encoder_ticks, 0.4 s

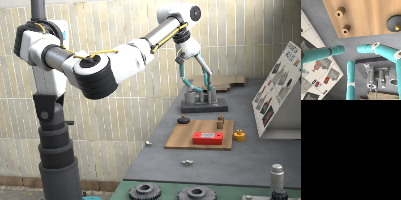R joints 77 48 -54 100 -103 86 99, 626 -124 155, 35 29 -89, -61 79 2, 26, tips 0 -20 200, 17 10 200, -16 10 199. Torso joints 273. Base. Camera 555 -1408 468, -10 96 -26, 99 8 -7
2924,2589,1429,3190,878,3030,3175,26,0,-20,200,17,10,200,-16,10,199,273,0,0,2048

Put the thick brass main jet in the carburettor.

2968,2527,1339,2996,866,3206,3137,26,0,-20,200,17,10,200,-16,11,199,273,0,0,2048
